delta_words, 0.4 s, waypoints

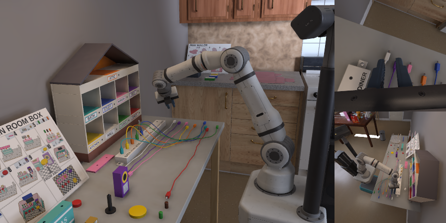R 5 448 1491, 21 76 61, 96 -26 0, 19. Base. Camera 562, -1 31 95, 100 3 0

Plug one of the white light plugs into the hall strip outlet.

R right 14 down 45 away 35 cw 20 tipleft 14 B500500500
